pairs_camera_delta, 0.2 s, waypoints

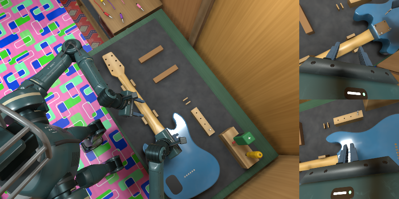R 123 170 965, 48 -12 87, 56 81 -20, 8. L -40 42 1025, 64 23 73, -7 97 -25, 56. Base. Camera 1128, 0 -24 -97

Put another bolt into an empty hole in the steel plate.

R: position x=-18 y=+12 z=+6 rotation rx=-0.1 ry=-0.4 rz=+0.0 grip=-2 | L: position x=+0 y=+0 z=+0 | base forward=+0 left=+0 turn_left=+0.0
